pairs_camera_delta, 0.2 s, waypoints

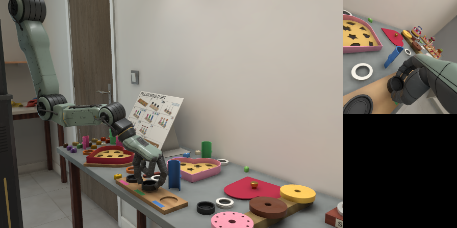R -75 229 1089, 1 98 17, 94 5 -35, 49, tips 19 21 148, 31 89 150, 8 89 150, -13 51 67. Base. Camera 1262, -1 -98 -17

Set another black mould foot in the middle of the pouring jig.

position x=+0 y=+11 z=+2 rotation rx=+0.3 ry=-0.1 rz=+0.2 grip=-15 thumb thumb_x=+1 thumb_y=+9 thumb_z=-1 index index_x=-1 index_y=-5 index_z=+0 middle middle_x=+0 middle_y=-5 middle_z=-1 ring ring_x=+0 ring_y=+0 ring_z=+0
